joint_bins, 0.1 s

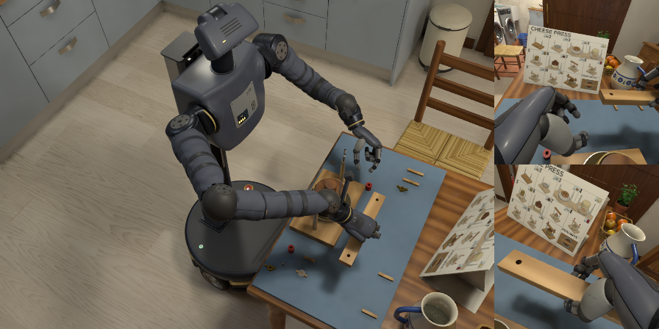R joints 108 35 -124 95 78 -33 73, 618 -100 962, -8 32 -94, 100 8 -6, 34, tips 15 23 124, 24 71 125, 6 72 125, -10 42 56, -22 42 51. L joints 18 31 -22 127 29 -70 72, 520 105 968, 21 -68 -70, -96 -27 -3, 14, tips 16 -27 123, 16 -67 124, 6 -44 73, -10 -40 65, -21 -39 58. Torso joints 692. Base. Camera 842 -858 2295, -40 46 -79, 81 57 -8

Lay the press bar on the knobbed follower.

133 128 131 143 116 119 147 52 128 128 128 128 128 128 128 128 128 128 128 128 128 128 128 126 138 128 117 151 144 106 25 128 128 128 128 128 128 128 128 128 128 128 128 128 128 128 128 128 128 128
